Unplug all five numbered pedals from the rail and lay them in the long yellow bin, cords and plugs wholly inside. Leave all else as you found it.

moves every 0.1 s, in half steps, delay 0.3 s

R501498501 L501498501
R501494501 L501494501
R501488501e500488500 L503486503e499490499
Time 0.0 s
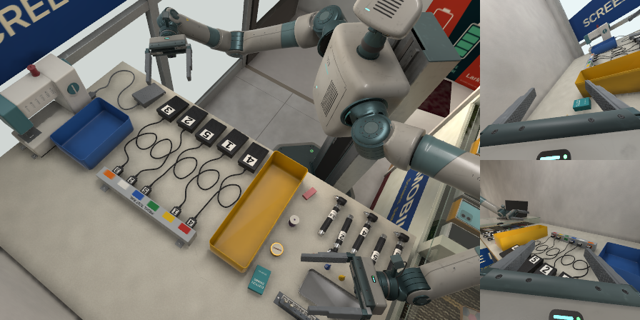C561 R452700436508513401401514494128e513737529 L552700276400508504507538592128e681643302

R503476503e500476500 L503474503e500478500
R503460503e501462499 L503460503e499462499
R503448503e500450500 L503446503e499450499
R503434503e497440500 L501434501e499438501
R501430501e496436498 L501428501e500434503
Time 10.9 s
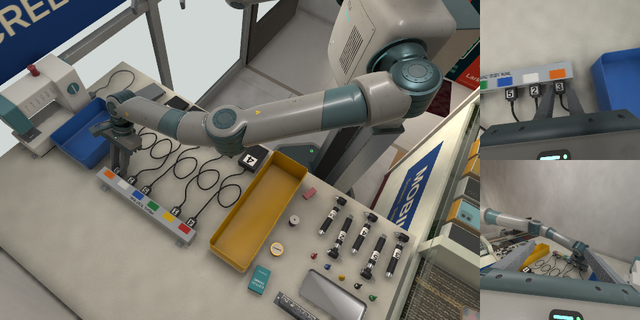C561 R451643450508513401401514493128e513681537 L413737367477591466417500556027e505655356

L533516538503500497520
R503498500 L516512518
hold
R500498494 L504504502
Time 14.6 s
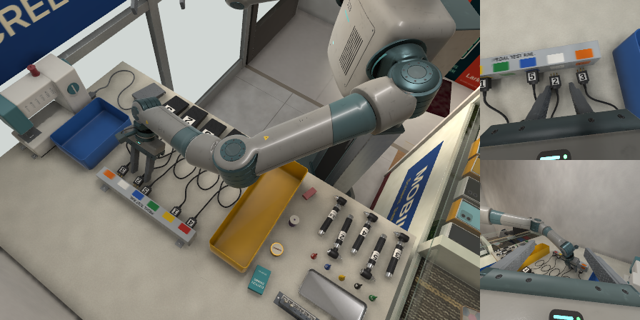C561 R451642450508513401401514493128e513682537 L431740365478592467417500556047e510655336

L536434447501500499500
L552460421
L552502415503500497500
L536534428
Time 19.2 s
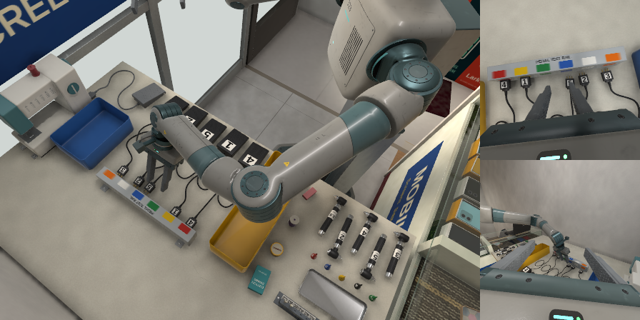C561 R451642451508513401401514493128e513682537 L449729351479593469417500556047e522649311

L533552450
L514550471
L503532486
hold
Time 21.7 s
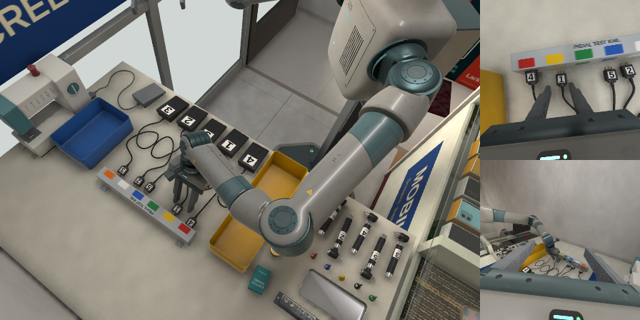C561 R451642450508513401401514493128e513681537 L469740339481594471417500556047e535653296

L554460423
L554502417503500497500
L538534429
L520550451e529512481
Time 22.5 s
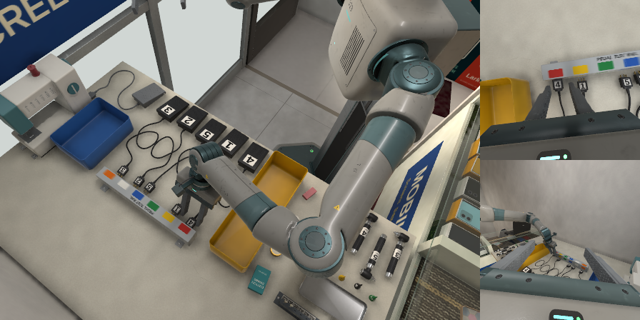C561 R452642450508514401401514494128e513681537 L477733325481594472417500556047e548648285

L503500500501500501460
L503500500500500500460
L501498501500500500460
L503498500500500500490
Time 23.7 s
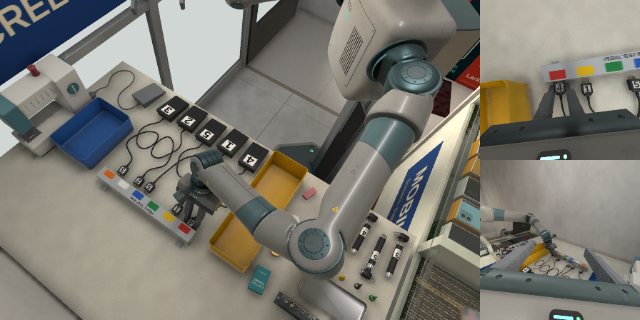C561 R451643450508514401401514494128e513681537 L477737324480594472418500557027e548649285

L505508509
L503502503500500500500
R503498500
R504498502 L504498502
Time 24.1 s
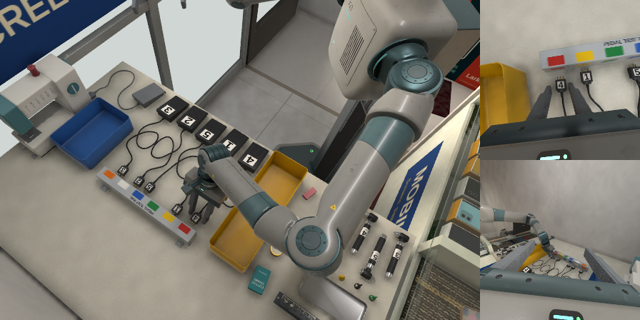C561 R452642451508513401401514494128e513681537 L482739330481594472418500557047e547651286

hold
hold
hold
R503498500
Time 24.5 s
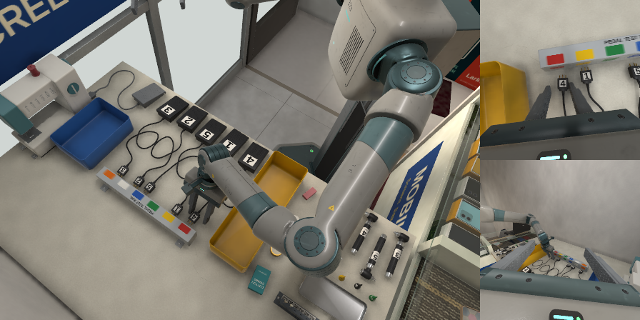C561 R451642450508513401401514493128e513681537 L482740330481594473418500557047e547651286

R503490500e496492496 L501490501e494492503
R503478500e496480496 L501478501e494478503
R503460500e496462496 L501460501e496462501
R504444502e496448496 L503444500e497450503
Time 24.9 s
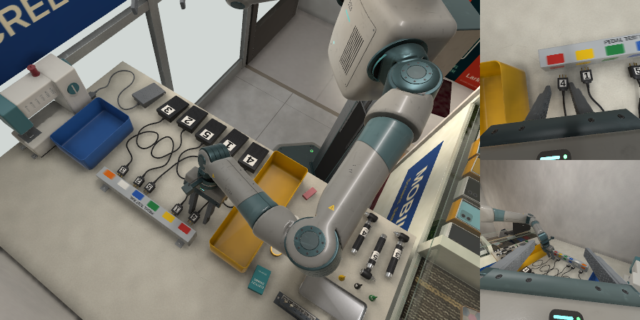C561 R451642450508513401401514494128e513681537 L482740330481594472418500557047e547651286

R504428502e493436496 L503428500e499440501
R504430502e494434497 L503430500e499438501
R503432500e494434497 L501430499e497438503
R503438500e497438497 L501438499e497440503
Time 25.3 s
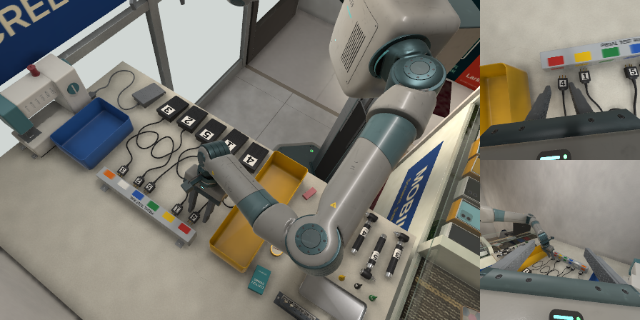C561 R451638450508513401401514493128e513677537 L482735330481594472418500557047e547647286

R501436501e496438496 L500438500e497440503
R503440500e497440497 L501440501e496442504
R503440500e497440497 L501440501e496444504
R503440500e497442497 L503440500e497444503
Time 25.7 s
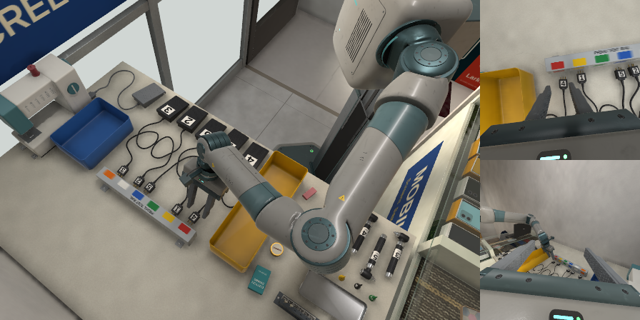C561 R451627450508513401401514493128e513667537 L482725330481594473418500557047e547637286

R503442500e497444497 L503444500e497446503
R503446500e499446496 L503448500e497448503
R503456500e502452496 L503458500e496452504
Re502466496 L503470500
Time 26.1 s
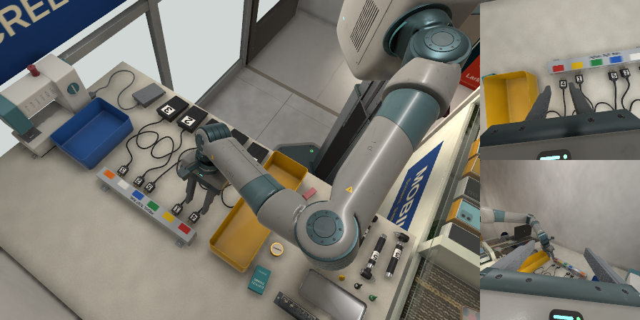C561 R451618450508513401401514494128e513658537 L482715330481594472418500557047e547628286

hold
L501492501
L501496501
hold
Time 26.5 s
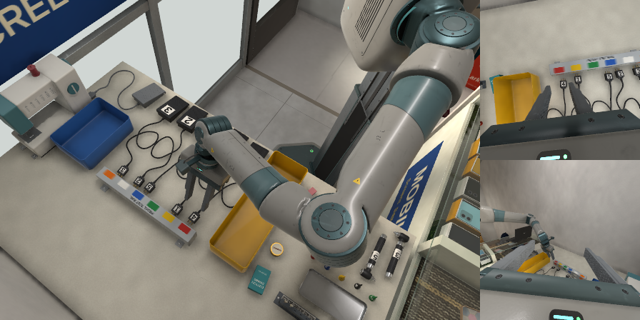C561 R451611450508513401401514494128e513650537 L482709330481594472418500557047e547620286

hold
R504496502 L510498510
L519498520500500500506
L538500544
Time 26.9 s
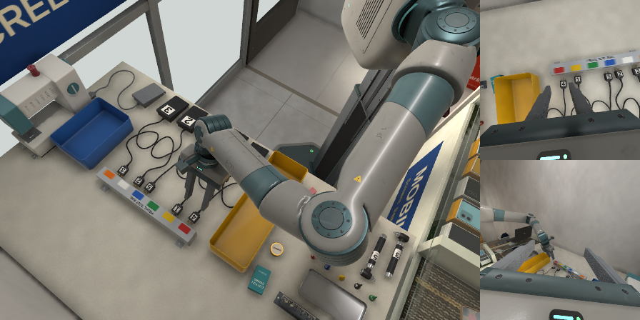C561 R451611450508513401401514494128e513650537 L482708330481594472418500557047e547619286

L554502564501498499505
L572506586
L583508598501498499506
L590508605501498499500
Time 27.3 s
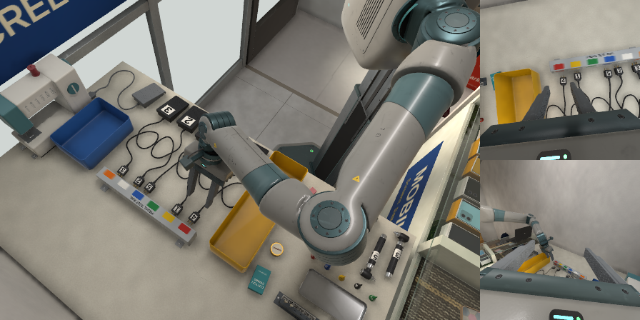C561 R451610450508513401401514494128e513650537 L485708334481594473418500557059e547620287

L593508608501498499505
L594508609503498497500
L594508609503498497506
L594508609503498497500
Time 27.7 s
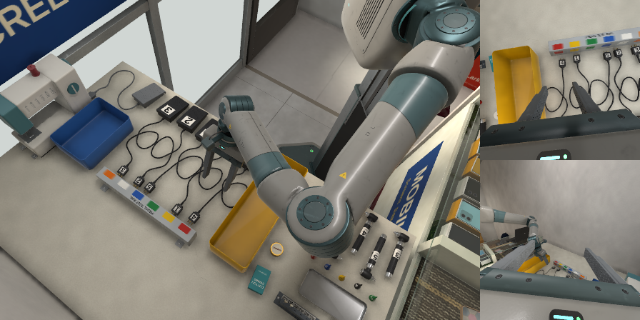C561 R451610450508513401401514493128e513649537 L497710349482595473417500556070e543624290

L593508608501498499504
L589508601501498499500
L580506592501498499500e454538579
L564504571e457518568
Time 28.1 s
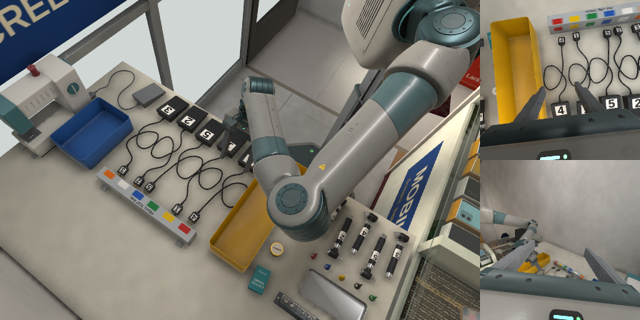C561 R451610450508513401401514493128e513649537 L511711366483595474416500555080e537632299

L546502552501498499500e460500551
hold
L515500513
hold
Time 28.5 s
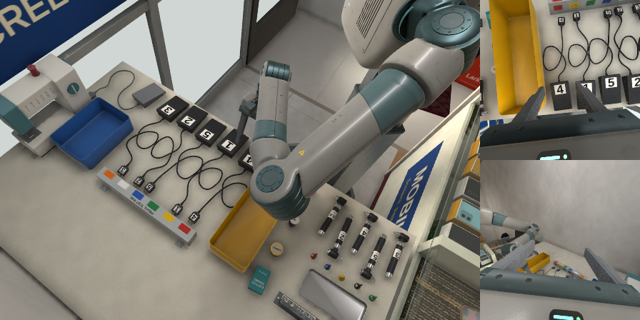C561 R451610450508513401401514493128e513649537 L522712380484595475416500554079e530639311

hold
hold
hold
L512516513500500500504e484492518
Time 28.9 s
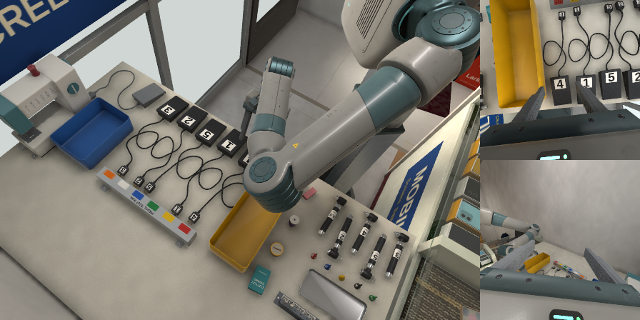C561 R451610450508513401401514494128e513649537 L525713382484596475415500553079e527639316

L522534526e479502533
L530556535e483522543
L529570536
L526578531501500499500
L520578525
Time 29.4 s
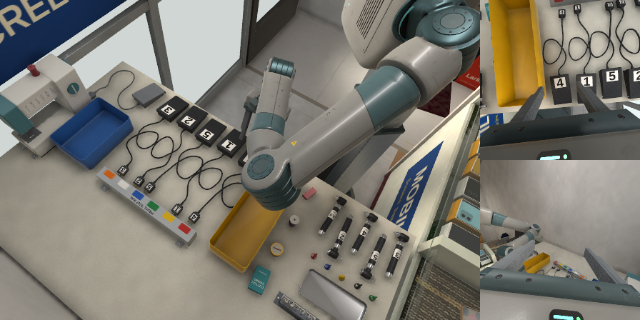C561 R451610450508513401401514494128e513649537 L526715384484596475415500553083e525639318

L514568515
L508556506
L502548496
L495544486
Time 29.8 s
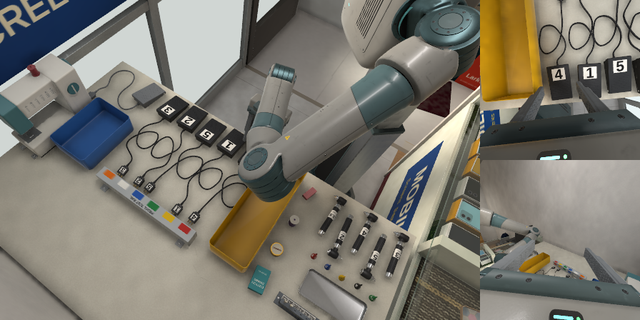C561 R451611451508513401401514494128e513649537 L529726389485596475415500553083e525646324

L492538483
L492530483
L495518489
L497510491
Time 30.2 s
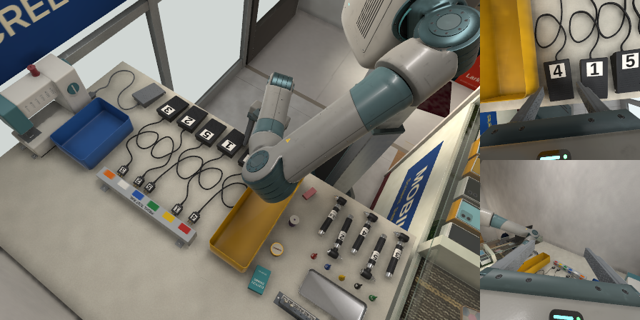C561 R451610450508513401401514494128e513649537 L530735389485596475415500553083e528650325

hold
hold
L501500499
L501500499500500500460
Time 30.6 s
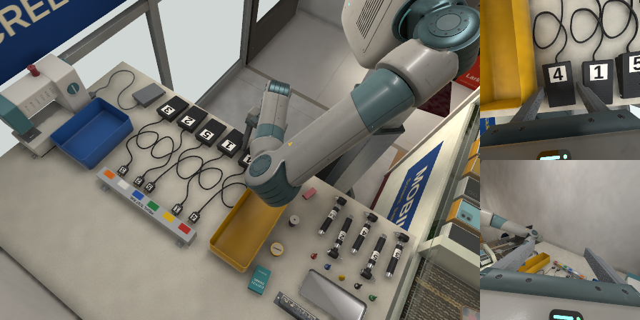C561 R451610450508513401401514494128e513649537 L529739387485596476415500553083e529651323

L501498499500500500460
L503498500500500500460
L503498500501500501490
L503496500501500501490
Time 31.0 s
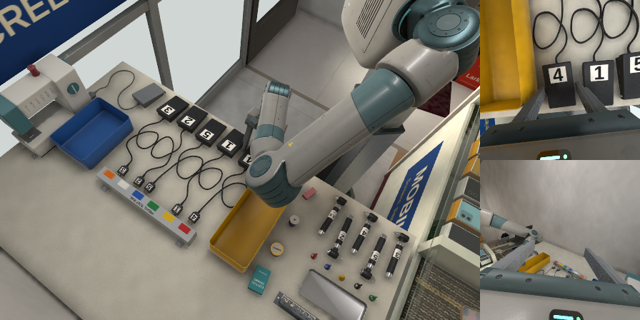C561 R451610450508513401401514494128e513649537 L528739387485596476415500553070e529651323

L501486499500500500490
L500472497
L496444493500502500500
L493418487
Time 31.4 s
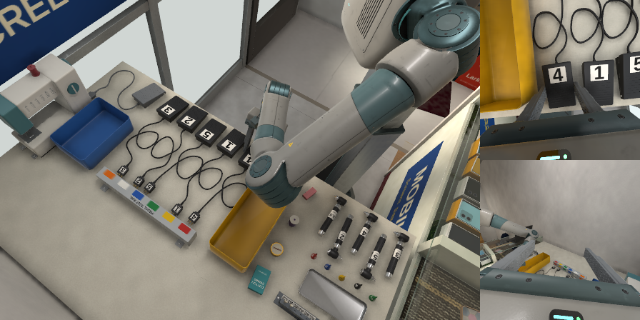C561 R451610450508513401401514494128e513649537 L529739387485596476416500553069e529651323

L485392478
L476376468499502501500
L465368456497504500500e480400453
L456368448e486390444
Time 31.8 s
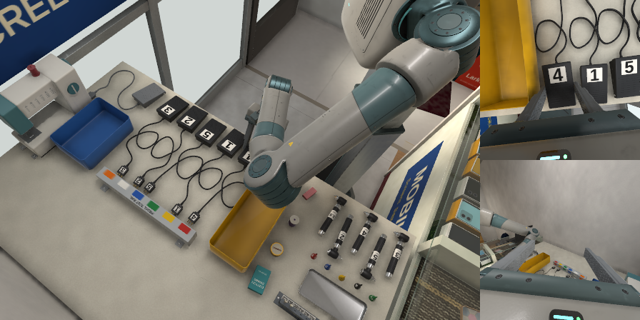C561 R451610450508513401401514493128e513649537 L528730386485596476416500554069e528648321

L451370442e495384439
L448372439499502499500
L447372437
L450372437
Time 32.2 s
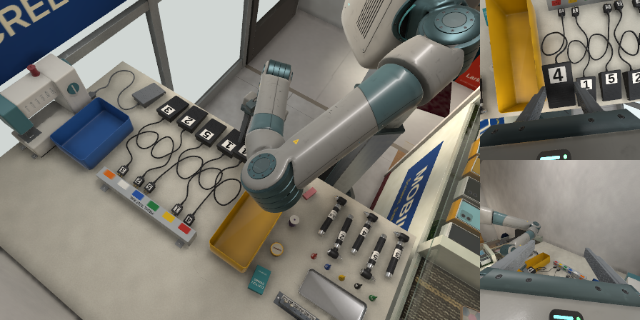C561 R451610450508513401401514494128e513649537 L522711380484596476417500555069e526634314

L454368442499500499500
L461366446
L469364452
L477362458496500498500
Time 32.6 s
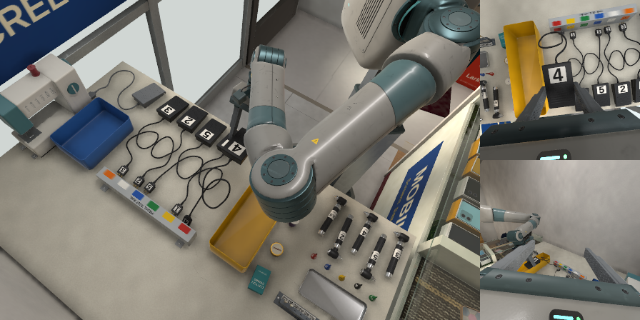C561 R451610450508513401401514494128e513649537 L514691370485596476417501556069e527616304

L493362460e525392474
L508364462495500494500e526382478
L525372463496500493500e535390476
L542382460495500489500e542396475
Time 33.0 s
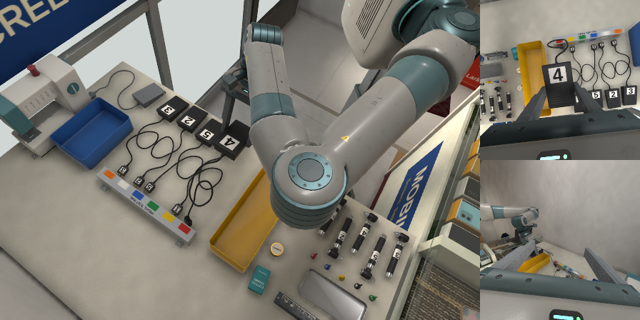C561 R451610450508513401401514494128e513649537 L508670362486596475417502556069e532601296

L561396457498500486500e556404469
L575410452498500483500e565422461
L585426448501500480500
L590442446501500477500
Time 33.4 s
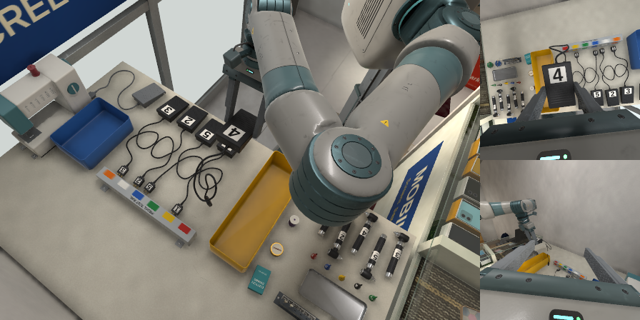C561 R451610450508513401401514493128e513649537 L512651356490596474418507556069e537584292

L588458448502500479500
L582472450502502479500
L572484457503502483500
L561490465505502485500
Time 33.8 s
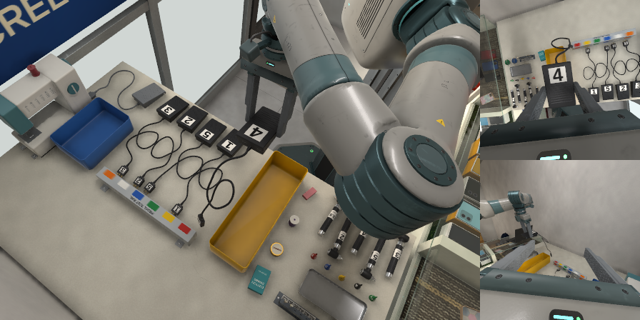C561 R451610450508513401401514493128e513649537 L524639349499597474419514557069e548574286

L545494475505500487500
L533496483
hold
hold
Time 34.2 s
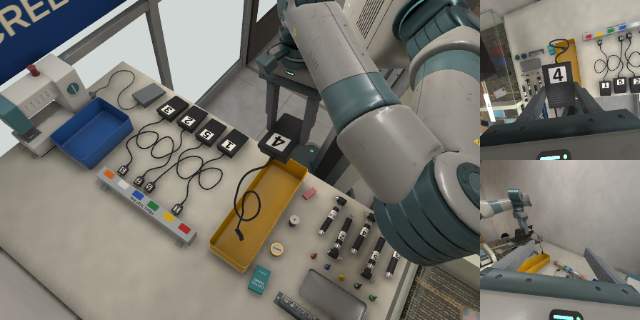C561 R451610450508513401401514494128e513649537 L535637342508597477421520558069e559575279

hold
L504496502500500500500
hold
hold
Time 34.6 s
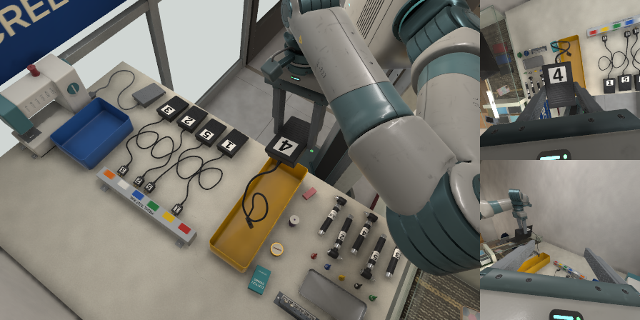C561 R451610450508513401401514494128e513649537 L538637340511597478421522558069e563576277

L503498500
hold
hold
hold
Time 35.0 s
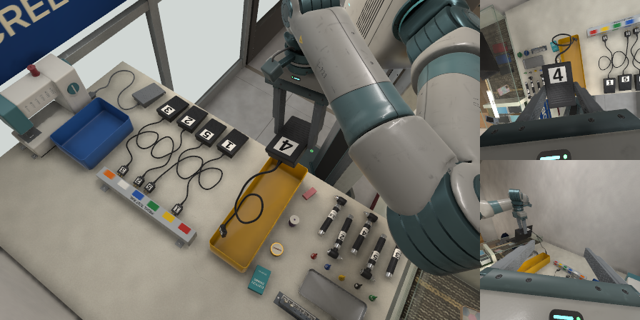C561 R451610450508513401401514494128e513649537 L538637340511597478422522558069e563576277

hold
hold
hold
hold
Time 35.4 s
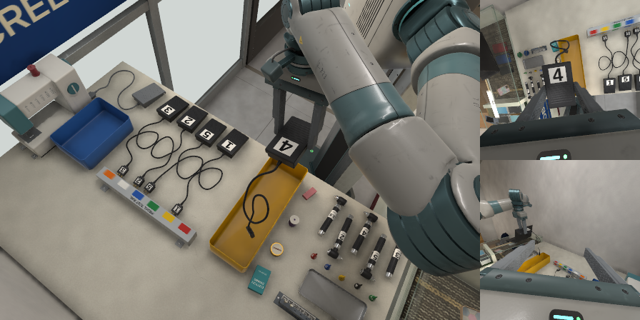C561 R451610450508513401401514494128e513649537 L538637340511597478422522558069e563576277

hold
hold
hold
hold
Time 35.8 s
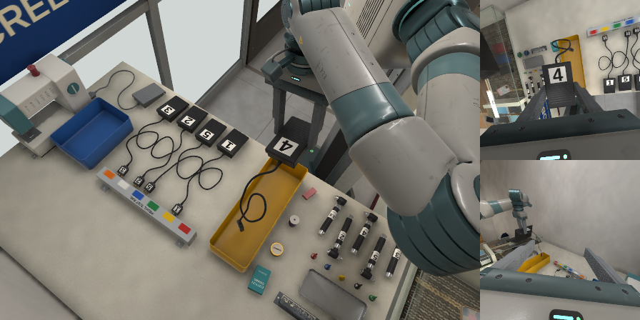C561 R451610450508513401401514494128e513649537 L538637340511597478422522558069e563576277

hold
hold
hold
hold
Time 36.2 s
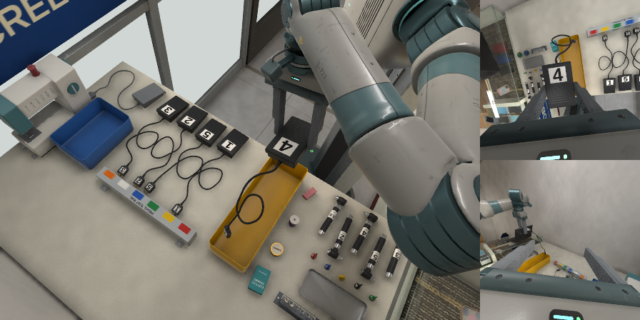C561 R451610450508513401401514494128e513649537 L538637340511597478422522558069e563576277

hold
hold
hold
hold
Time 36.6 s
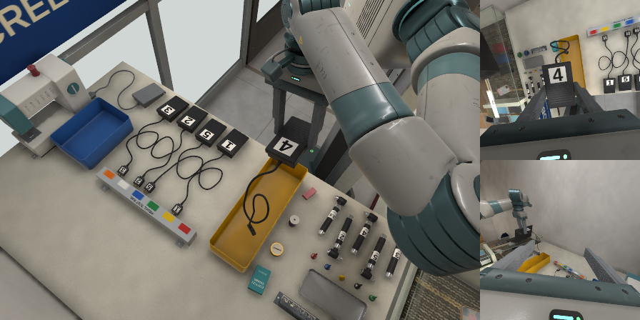C561 R451610450508513401401514494128e513649537 L538637340511597478422522558069e563576277

hold
hold
hold
hold
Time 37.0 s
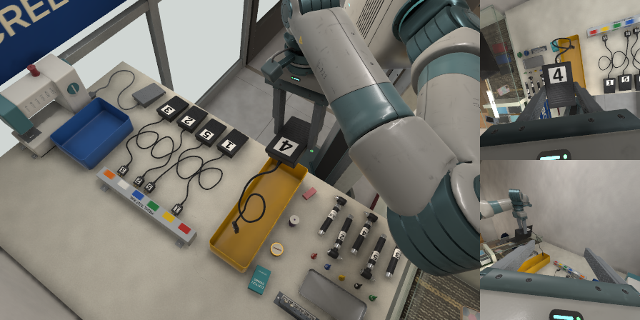C561 R451610450508513401401514494128e513649537 L538637340511597478422522558069e563576277

hold
hold
hold
hold
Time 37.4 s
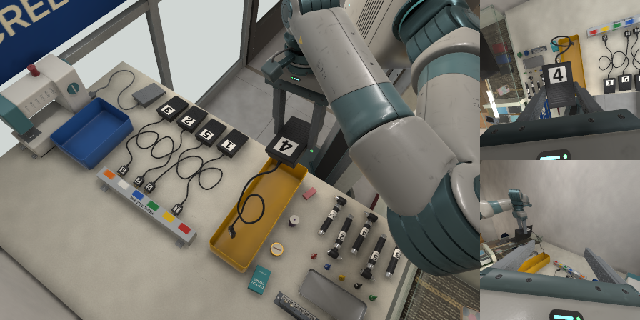C561 R451610450508513401401514494128e513649537 L538637340511597478422522558069e563576277

hold
hold
hold
hold
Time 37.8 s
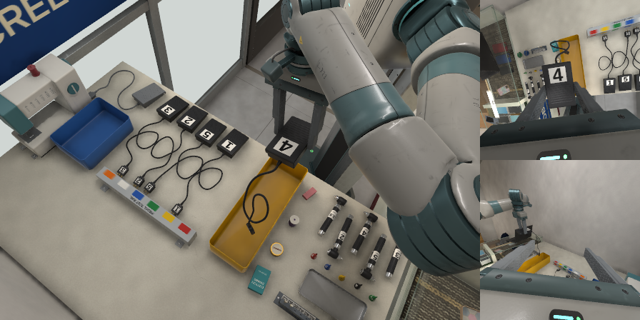C561 R451610450508513401401514494128e513649537 L538637340511597478422522558069e563576277

hold
hold
hold
hold
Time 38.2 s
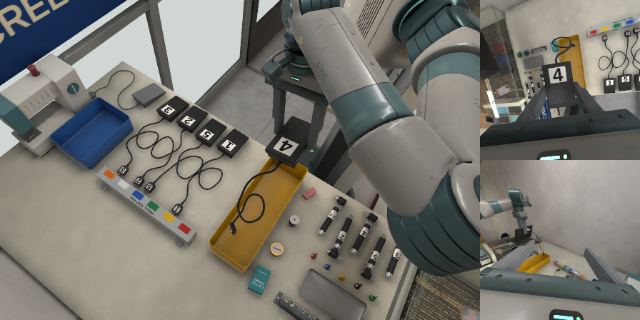C561 R451610450508513401401514494128e513649537 L538637340511597478422522558069e563576277

hold
hold
hold
hold
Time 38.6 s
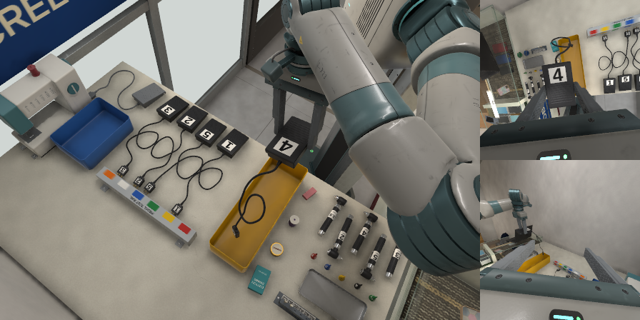C561 R451610450508513401401514494128e513649537 L538637340511597478422522558069e563576277

hold
hold
hold
hold
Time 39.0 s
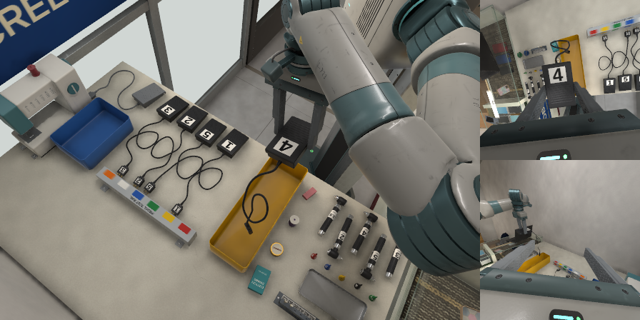C561 R451610450508513401401514494128e513649537 L538637340511597478422522558069e563576277

hold
hold
hold
hold
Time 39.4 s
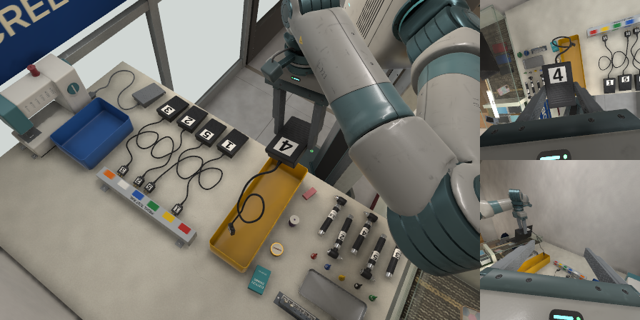C561 R451610450508513401401514494128e513649537 L538637340511597478422522558069e563576277

hold
hold
hold
hold
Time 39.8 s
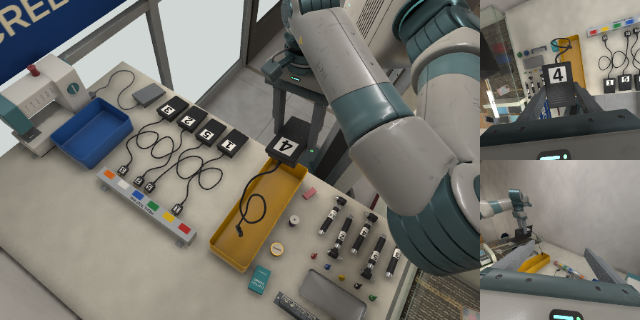C561 R451610450508513401401514494128e513649537 L538637340511597478422522558069e563576277

hold
hold
hold
hold
